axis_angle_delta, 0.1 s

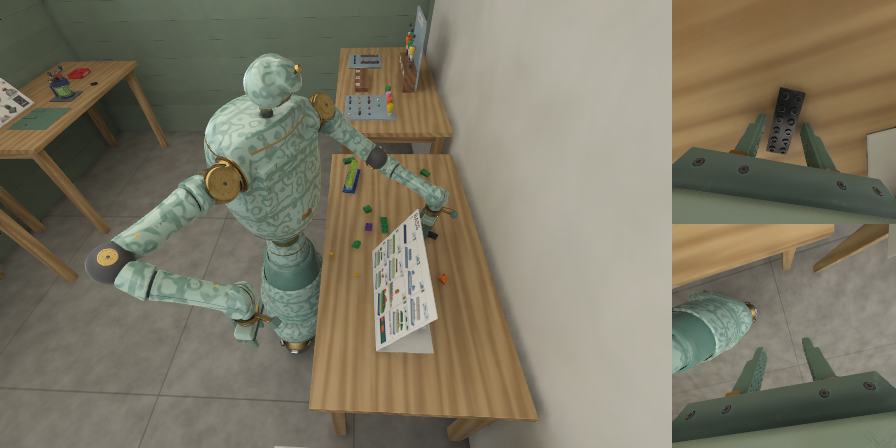R 283 -432 178, 0 -1 -100, 48 -88 1, 50. L 522 354 15, 1 -1 -100, 1 -100 1, 49. Base. Camera 711 -605 1087, -39 54 -74, 83 55 -3

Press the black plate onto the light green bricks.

right position: 0.0 0.0 0.0
left position: 0.0 0.0 -0.3; gripper: 0.5
base: 0.0 0.0 0.0
